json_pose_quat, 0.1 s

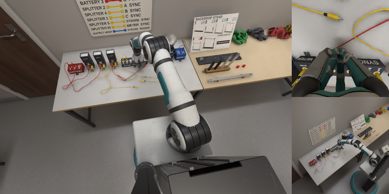R 738 113 812, 1 -6 -100, 80 60 -2, 4, tips 0 -12 149, 9 -4 151, 7 8 152, -4 7 151, -7 -4 151. Base. Camera 6 177 1659, 44 -7 -90, -17 -99 0
{"arm": {"position": [0.738, 0.113, 0.812], "rotation": [0.019, 0.448, 0.893, -0.022], "gripper": 0.004, "thumb": [0.000, -0.012, 0.149], "index": [0.009, -0.004, 0.151], "middle": [0.007, 0.008, 0.152], "ring": [-0.004, 0.007, 0.151], "little": [-0.007, -0.004, 0.151]}, "base": [0.000, 0.000, 0.000]}

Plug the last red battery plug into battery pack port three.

{"arm": {"position": [0.738, 0.105, 0.806], "rotation": [0.002, 0.476, 0.880, -0.001], "gripper": 0.000, "thumb": [0.000, -0.003, 0.144], "index": [-0.001, 0.001, 0.146], "middle": [-0.002, -0.003, 0.146], "ring": [0.004, -0.002, 0.145], "little": [0.001, 0.001, 0.147]}}
